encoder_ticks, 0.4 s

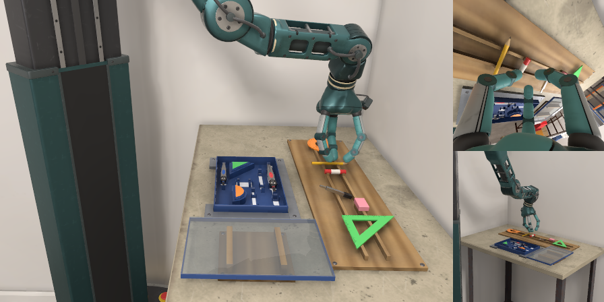R joints -51 29 56 20 -83 97, 375 340 57, 23 -26 -94, 63 -70 34, 27, tips 0 -22 152, 19 11 152, -19 11 152. Torso joints 811. Base. Camera 722 -433 427, -60 69 -41, 75 66 2
1471,2376,2688,2274,1106,3148,27,0,-22,152,19,11,152,-19,11,152,811,0,0,2048

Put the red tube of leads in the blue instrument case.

1475,2383,2641,2279,1153,3138,27,0,-21,152,19,11,152,-19,11,152,811,0,0,2048
